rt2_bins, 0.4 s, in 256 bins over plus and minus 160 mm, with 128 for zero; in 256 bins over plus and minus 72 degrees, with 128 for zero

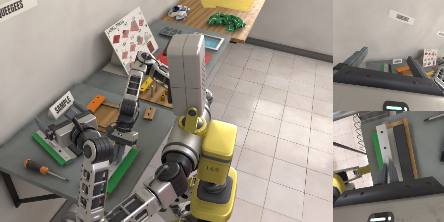R 300 92 926, 5 45 -89, 99 -11 0, 7. L 398 259 1258, 86 -50 -7, -50 -87 2, 110. Base. Camera -77 853 1861, 19 -75 -63, -96 -29 5

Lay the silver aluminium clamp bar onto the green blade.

0 126 131 116 128 128 128 255 128 128 128 128 128 128 0 128 128 128
